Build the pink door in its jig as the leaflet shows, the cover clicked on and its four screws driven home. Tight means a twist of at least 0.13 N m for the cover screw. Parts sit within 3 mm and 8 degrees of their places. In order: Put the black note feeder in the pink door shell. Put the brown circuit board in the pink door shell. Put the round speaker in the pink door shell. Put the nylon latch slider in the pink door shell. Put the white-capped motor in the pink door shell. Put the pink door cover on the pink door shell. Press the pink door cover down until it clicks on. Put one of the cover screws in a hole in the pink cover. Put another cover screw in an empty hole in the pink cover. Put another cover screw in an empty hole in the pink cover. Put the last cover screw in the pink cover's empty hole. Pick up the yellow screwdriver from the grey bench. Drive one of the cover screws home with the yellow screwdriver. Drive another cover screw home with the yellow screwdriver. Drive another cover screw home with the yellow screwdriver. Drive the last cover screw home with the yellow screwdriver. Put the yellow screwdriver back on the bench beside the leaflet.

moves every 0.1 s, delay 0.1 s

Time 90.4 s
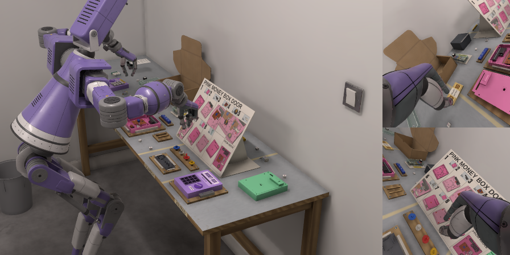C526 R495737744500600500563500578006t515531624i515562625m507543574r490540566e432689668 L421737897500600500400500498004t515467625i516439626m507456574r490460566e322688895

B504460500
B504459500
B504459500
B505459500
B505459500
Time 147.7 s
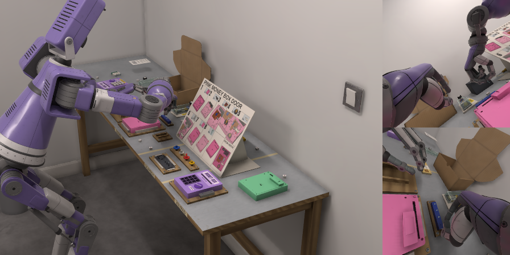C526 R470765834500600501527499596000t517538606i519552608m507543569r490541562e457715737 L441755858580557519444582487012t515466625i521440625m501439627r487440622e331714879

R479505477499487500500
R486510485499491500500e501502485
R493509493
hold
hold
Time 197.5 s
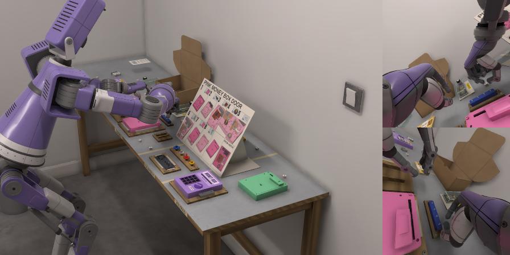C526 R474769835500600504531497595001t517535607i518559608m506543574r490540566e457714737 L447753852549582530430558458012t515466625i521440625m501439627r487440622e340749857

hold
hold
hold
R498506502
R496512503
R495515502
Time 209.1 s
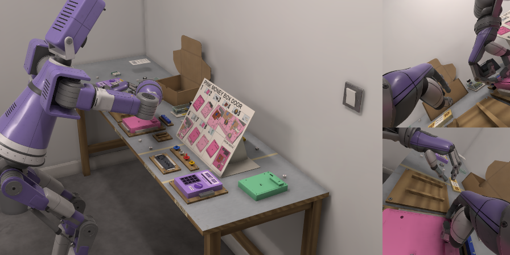C526 R445772846500600500497500600001t517535606i518559608m507544574r490540566e452717748 L429761876574564521438577482012t515466625i521440625m501439627r487440622e307750842

R500500501
hold
R500500501
R500500501
hold
R499500501
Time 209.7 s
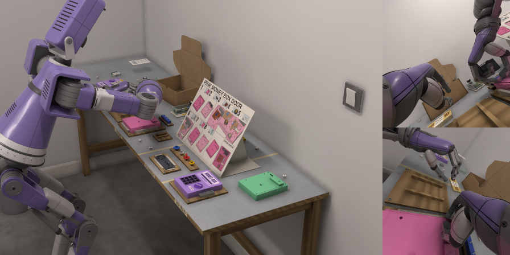C526 R445772846500600500497500600001t517535606i518559608m507544574r490540566e452717748 L429761875574564521438577482012t515466625i521440625m501439627r487440622e307750842

R499500501
R499500501
hold
hold
hold
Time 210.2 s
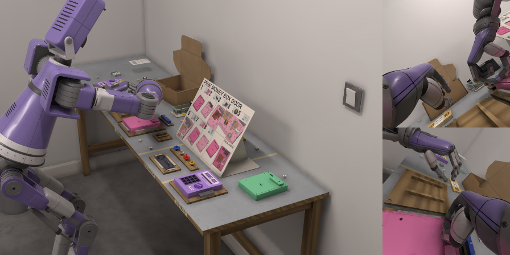C526 R444772847500600500497500600001t517535606i518559608m507544574r490540566e452717748 L429761876574564521438577482012t515466625i521440625m501439627r487440622e307750842

hold
Re502496500
R501500499
R502500498
R502500498 L500499500
hold
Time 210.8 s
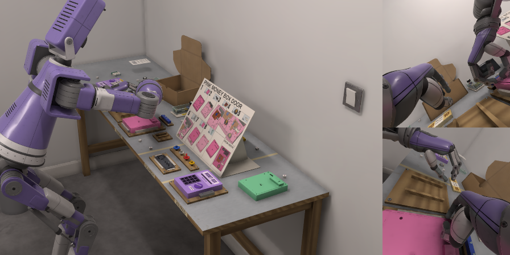C526 R445772846500600500497500600001t517535606i518559608m507544574r490540566e452716748 L429761875574564521438577482012t515466625i521440625m501439627r487440622e307751842

hold
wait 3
R501500500
R501501500
hold
hold
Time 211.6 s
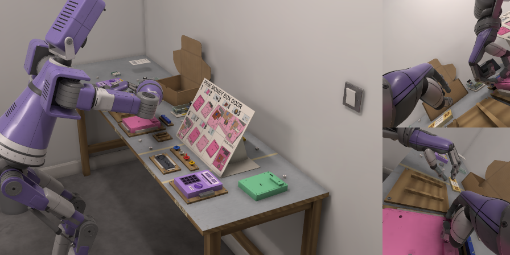C526 R445772846500600500497500600001t517535606i518559608m507544574r490540566e452716748 L429760875574564521438577482012t515466625i521440625m501439627r487440622e307751842

hold
hold
hold
hold
Rt500503500i500497500
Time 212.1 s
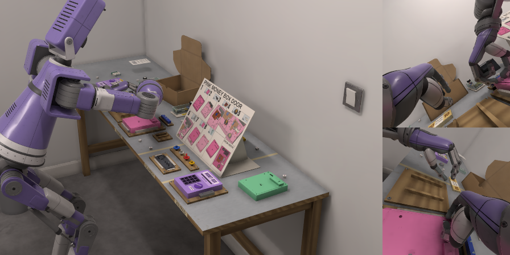C526 R445772846500600500497500600001t517535606i518559608m507544574r490540566e452716748 L429760875574564521438577482012t515466625i521440625m501439627r487440622e307751842

Rt500505500i501495500
hold
Rt500503500i501495500
Rt500502500i500496500
Rt500503500i499500500
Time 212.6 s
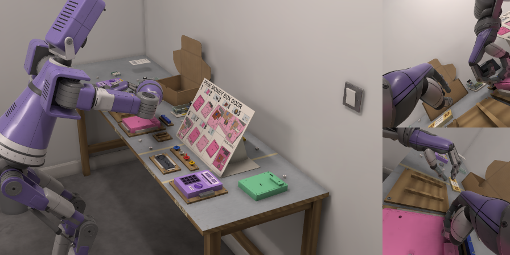C526 R445772846500600500497500600000t517540607i519554608m507544574r490540566e452716748 L429760875574564521438577482012t515466625i521440625m501439627r487440622e307751842

Rt500500499i500498499m500500499r500500499
Rm500500497r500501498
Rt501501499i501497499r500500497
Rm500500497r500500497
Rr500500498
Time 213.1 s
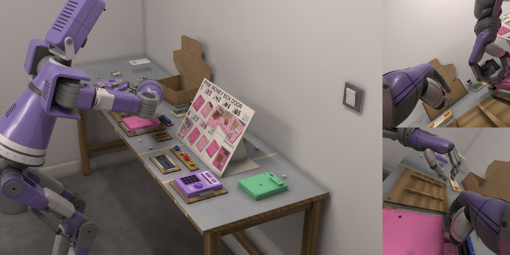C526 R445772846500600500497500600000t517540606i519553608m507544572r490540563e452716748 L429760876574564521438577482012t515466625i521440625m501439627r487440622e307751842

Ri500498499m500500498
Rt500501499
hold
R500500499
R499499499
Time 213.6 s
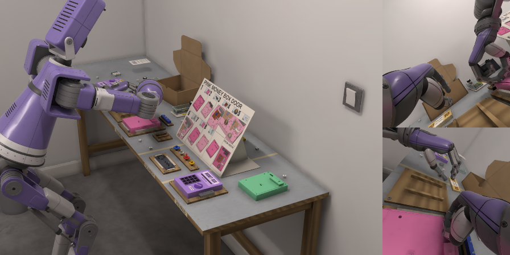C526 R445772846500600500497500600000t518540606i519553608m507544569r490541562e452716748 L429760875574564521438577482012t515466625i521440625m501439627r487440622e307751842

hold
hold
R499499500
hold
hold
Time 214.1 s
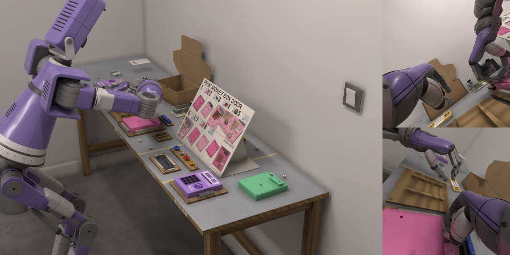C526 R445772846500600500497500600000t517540606i519552607m507544569r490541562e453716748 L429760875574564521438577482012t515466625i521440625m501439627r487440622e307751842

R500500499
hold
hold
hold
hold
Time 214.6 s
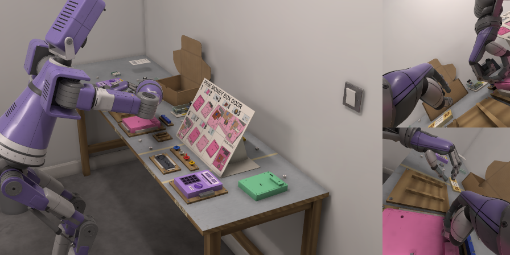C526 R445772845500600500497500600000t517540606i519552607m507544569r490541562e453716747 L429760875574564521438577482012t515466625i521440625m501439627r487440622e307751842

hold
hold
hold
hold
hold
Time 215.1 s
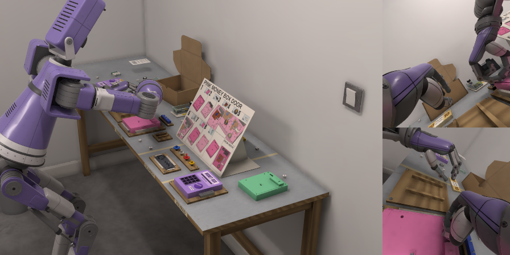C526 R445772845500600500497500600000t517540606i519552607m507544569r490541562e453716747 L429760875574564521438577482012t515466625i521440625m501439627r487440622e307751842

hold
hold
hold
R500496500
R500493501500498500500t500499500i500501500m500500501r500500501
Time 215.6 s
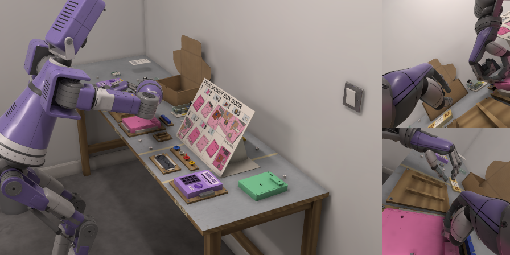C526 R445771845500600500497500600000t517540606i519552607m507544569r490541562e453716747 L429760875574564521438577482012t515466625i521440625m501439627r487440622e307751842

R500493501500492500500t500497500i499504500m500500502r500500503
R500496501500486500500t500496500i499506500r500500504
R500497501500480500500m500500502
R500497501500475500500m500500502
R500497502500473500500m499500502
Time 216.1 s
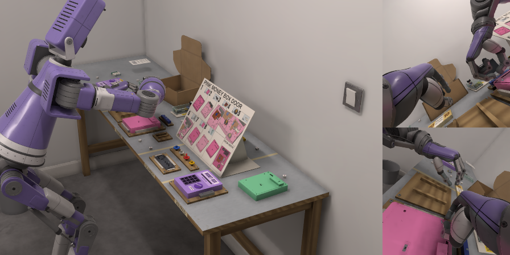C526 R445769846500600500470500595000t517536606i518558607m507544572r490541566e452715750 L429760875574564521438577482012t515466625i521440625m501439627r487440622e307751842

R501497502500472500500m499500502
R500497502500472500500
R499497502500472500500m500500501e486491527
R500497502500473499500e485485529
R501497502500476499500
